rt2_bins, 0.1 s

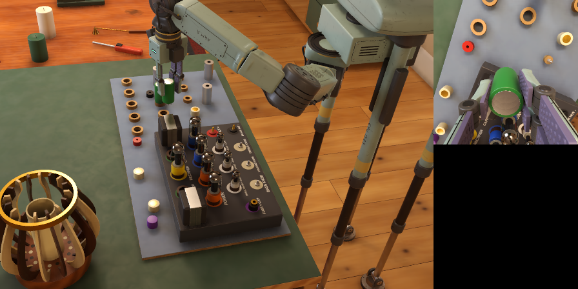R 687 15 188, 0 -1 -100, -91 -42 0, 31. Base. Camera 881 1125 952, -22 -73 -65, -97 24 6

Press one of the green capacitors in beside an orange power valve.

0 129 147 134 128 128 128 255 128 128 128
